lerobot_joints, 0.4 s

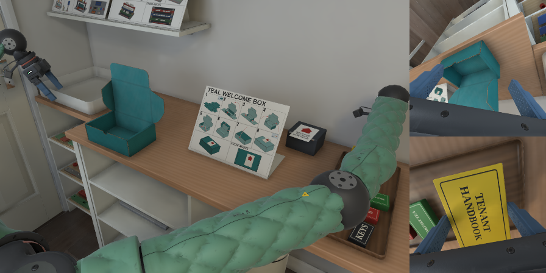R joints 96 42 -90 39 -90 95 -90, 995 -650 87, 0 0 -100, 100 -6 0, 94. L joints 113 84 -90 120 110 -81 -8, 617 436 227, 30 -36 -88, 74 67 -2, 110. Torso joints 519. Base. Camera -24 -576 661, 75 43 -51, 50 -87 1
{"right_j1.pos": 95.9, "right_j2.pos": 42.5, "right_j3.pos": -89.9, "right_j4.pos": 38.6, "right_j5.pos": -90.3, "right_j6.pos": 95.4, "right_j7.pos": -90.2, "right_grip.pos": 86, "left_j1.pos": 113.4, "left_j2.pos": 84.0, "left_j3.pos": -89.7, "left_j4.pos": 120.4, "left_j5.pos": 109.5, "left_j6.pos": -81.3, "left_j7.pos": -8.5, "left_grip.pos": 100, "t1.pos": 518.8, "forward.pos": 0.0, "left.pos": 0.0, "turn_left.pos": 0.0}

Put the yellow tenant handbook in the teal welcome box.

{"right_j1.pos": 98.6, "right_j2.pos": 49.6, "right_j3.pos": -90.6, "right_j4.pos": 55.6, "right_j5.pos": -88.6, "right_j6.pos": 97.4, "right_j7.pos": -80.3, "right_grip.pos": 77, "left_j1.pos": 113.4, "left_j2.pos": 84.1, "left_j3.pos": -89.6, "left_j4.pos": 120.5, "left_j5.pos": 109.5, "left_j6.pos": -81.3, "left_j7.pos": -8.5, "left_grip.pos": 100, "t1.pos": 518.9, "forward.pos": -0.1, "left.pos": 0.0, "turn_left.pos": 0.0}
